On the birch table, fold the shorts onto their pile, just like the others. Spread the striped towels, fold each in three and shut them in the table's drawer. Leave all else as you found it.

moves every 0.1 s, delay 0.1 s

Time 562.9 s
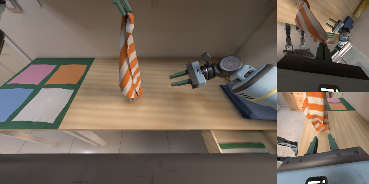C551 R541582335409542506498481598034e632563266 L494513325554583489584448519003e418518297 E500552

R486492514494496511500
R484492513493496511500e481508518
R483492513493496511500e479508518
R482490513493497511500e476514517
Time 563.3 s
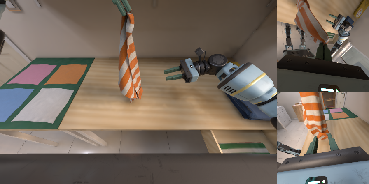C551 R534578342403524496494491599034e620569277 L494513325554583489584448519003e418518297 E500552

R482490512494497510500e474517515
R485493509495497508500e477515512
R489494506496498507500e482510508
R494497503e491505504
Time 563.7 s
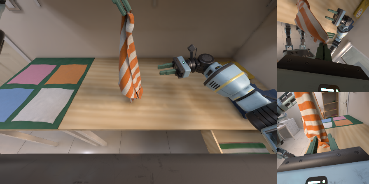C551 R527575346401511490490498599034e612574281 L494513325554583489583448519003e418518297 E500552

hold
R500500500500500500500
hold
hold
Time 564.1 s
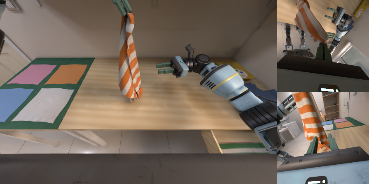C551 R525574347401507489489500599034e610575282 L494513325554583489583448519003e418518297 E500552

L500500500500502501500
L500500500500504501500
L500500499500505501500
L500500499500506502500
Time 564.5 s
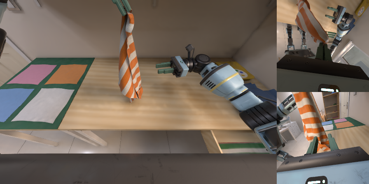C551 R525574347401507489489500599034e610575282 L494513325553584487585449515003e419517297 E500552

L500499499501507502500
L499500499501507502500e504494499
L499500499501507502500
L499500499501507502500e504492498
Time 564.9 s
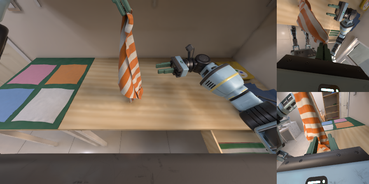C551 R525574347401507489489500599034e610575282 L494513325548586483587452506003e421516297 E500552

L500500499500507502500
L500499499500508501500e505492498
L500500499501508501500
L499500499502507502500e504492498
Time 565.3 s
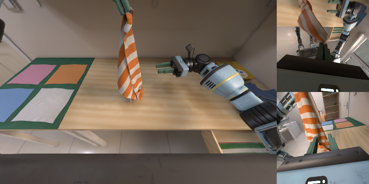C551 R525574347401507489489500599034e610575282 L494513324544587478589454495003e423512297 E500552

L499501499501507502500
L500500499501507502500e504493497
L500500499501507502500
L499499499501507502500e505492497
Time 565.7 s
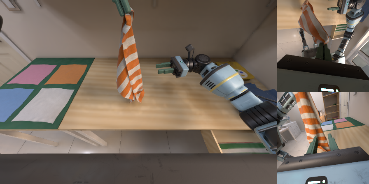C551 R525574347401507489489500599034e610575282 L494513324539589475589457485003e426510296 E500552

L499500499501507501500
L499500499501507501500e503494497
L500500499501507502500
L500499499502507502500e506493497
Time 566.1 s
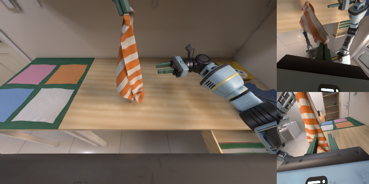C551 R525574347401507489489500599034e610575282 L493513323534590472588459475003e428507295 E500552

L500500499502507502500
L499500499501507501500
R500500500 L499500499501506501500e503495498
L500500500501504501500
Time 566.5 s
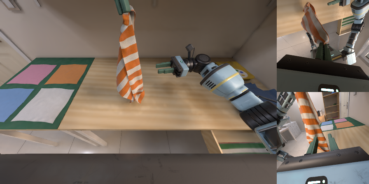C551 R525574347401507489489500599034e610575282 L493513323529591471586462465003e430504294 E500552

hold
L500501500500501500500
hold
R500500500
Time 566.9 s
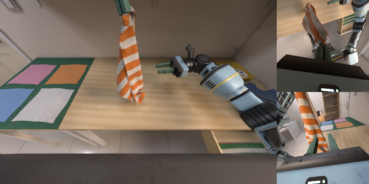C551 R525574347401507489489500599034e610575282 L493513323527592471585463462003e431503294 E500552

hold
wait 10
R497498500500499500500
R494496500500497499500e491501505
R490495500500495499500e488500508
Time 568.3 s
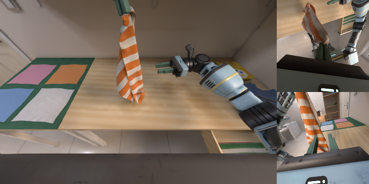C551 R524573347401507487487500599034e608575284 L493513323527592471585463462003e431503294 E500552

R487494499500495499500
R487493500500495499500
R488492500500494500497
R487493499500494500500
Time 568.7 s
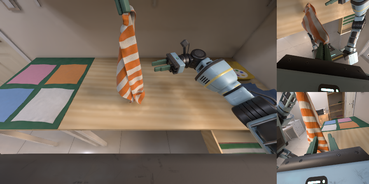C551 R519571347402508480480500598033e604574287 L493513323527592471585463462003e431503294 E500552

R487493499500495499500
R487493499500495499500
R488493500501494499500
R488493500501494499500
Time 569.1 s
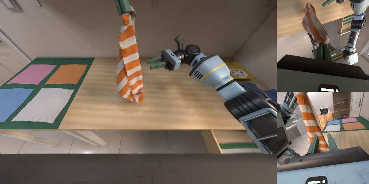C551 R513567346405509470470500595031e595570293 L493513323527592471585463462003e431503294 E500552

R488493500500495499500
R489495499500496499500
R492496499500497500500
R497498500500498500500
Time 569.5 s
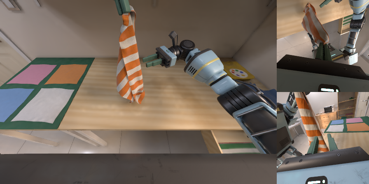C551 R509565346407510464464500593031e590568296 L493513323527592471585463462003e431503294 E500552

hold
hold
hold
R497500500
R495500499
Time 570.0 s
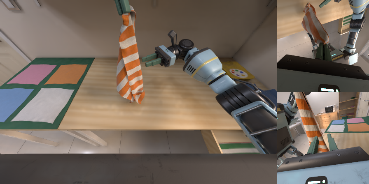C551 R508564346407510463463500593031e589567296 L493513323527592471585463462003e431503294 E500552

R493501499
R491501498
R490501498e498498500
R491501497
